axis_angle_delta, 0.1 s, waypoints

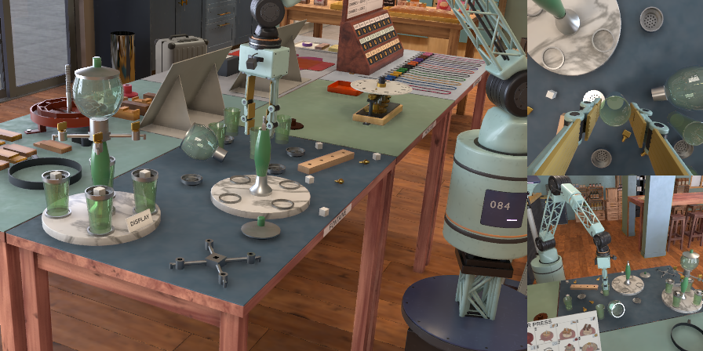R 241 -752 125, 0 -2 -100, -49 -87 1, 56. Camera 2210 -548 738, -93 -9 -36, -11 99 5

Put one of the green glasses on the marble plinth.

position: 3.4 7.3 2.1; rotation: 0.98 0.20 -0.03 1.3; gripper: 5.4
